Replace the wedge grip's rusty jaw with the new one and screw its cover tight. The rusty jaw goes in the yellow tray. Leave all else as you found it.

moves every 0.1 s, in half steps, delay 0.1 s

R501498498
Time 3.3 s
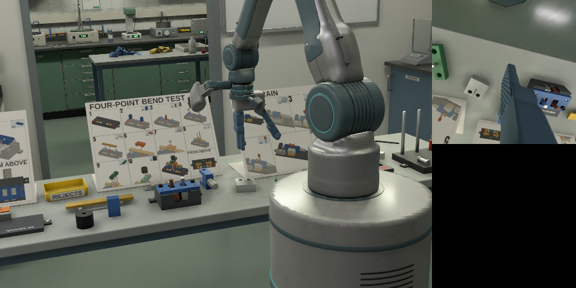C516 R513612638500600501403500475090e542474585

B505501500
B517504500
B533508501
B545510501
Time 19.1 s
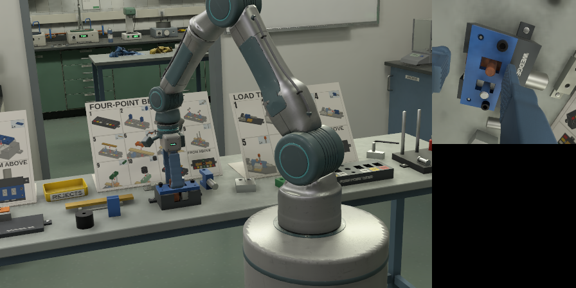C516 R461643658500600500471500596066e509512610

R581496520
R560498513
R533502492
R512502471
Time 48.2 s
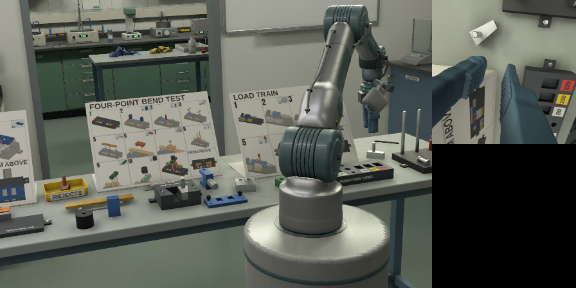C516 R628628727507599510511509401025e583530640

R494500498
R494500498
hold
hold
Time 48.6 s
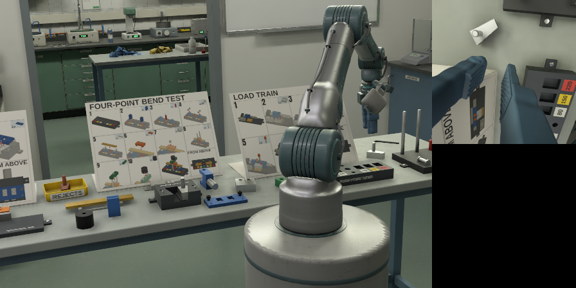C516 R627629727507599510511509401025e583530640

R515500532493496502500
R530504566488494505500
R532510576486494504500
R523506559490494502500
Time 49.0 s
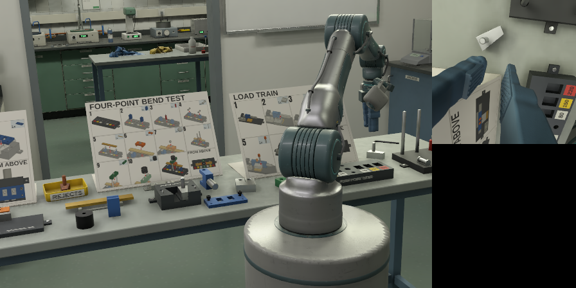C516 R630629734505600506513505401025e586540647

R509500532496496502500
R502498510499498502500
R500496500
hold
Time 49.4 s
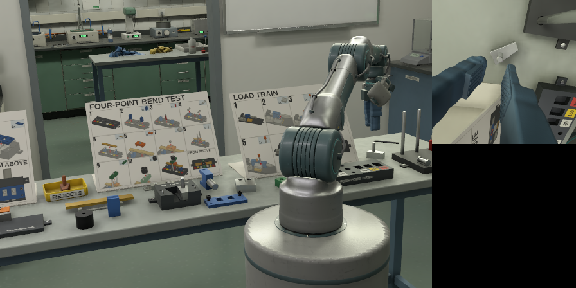C516 R633630742503600500516500401025e590557656

hold
hold
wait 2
R497494495
hold
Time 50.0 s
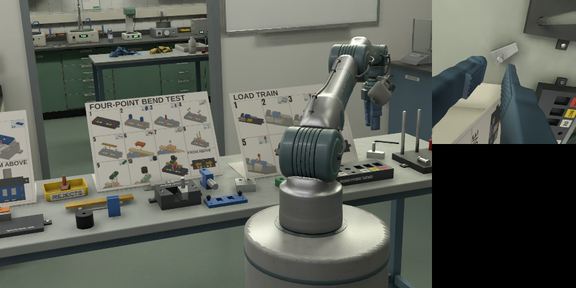C516 R633630743503600500516500401025e590558656

R497496495
hold
hold
R498518496500502500497
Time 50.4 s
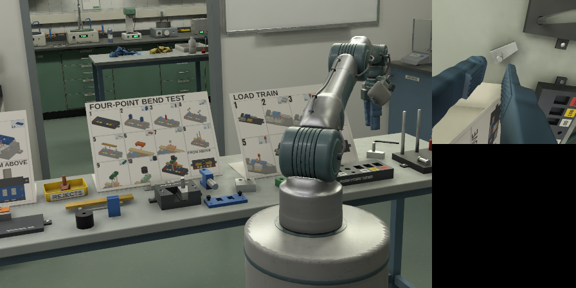C516 R633630742503600501516500401025e590557656

R498540496501504498500
R501556496501504498500
R500554497501504498500
R500552497
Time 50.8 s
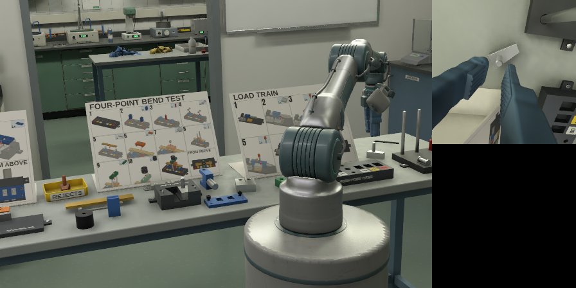C516 R633638742504600501514500401022e590558656

R500546497
R500536500500500500500
R500524500
R497514500
